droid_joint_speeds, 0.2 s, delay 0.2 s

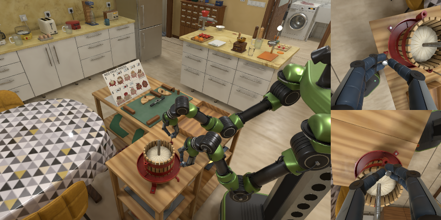R joints -25 51 80 -21 -101 -155, 677 20 995, -8 -1 -100, -98 17 8, 2, tips 0 -9 145, 12 7 146, -12 14 146. L joints 3 27 127 30 -108 144, 577 205 998, 28 6 -96, 63 -76 14, 4, tips 0 12 144, 12 -8 146, -12 -9 146. Torso joints 490. Base. Camera 536 902 1844, 16 -78 -60, -98 -22 2

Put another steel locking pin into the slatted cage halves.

[-0.02, -0.03, -0.03, -0.05, 0.06, 0.01, 1.00, 0.000, 0.000, 0.000, 0.000, 0.000, 0.000, 0.000, 0.000, 0.000, 0.00, 0.00, 0.00, 0.00, 0.00, 0.00, 1.00, 0.000, 0.000, 0.000, 0.000, 0.000, 0.000, 0.000, 0.000, 0.000, 0.000, 0.000, 0.000, 0.00]
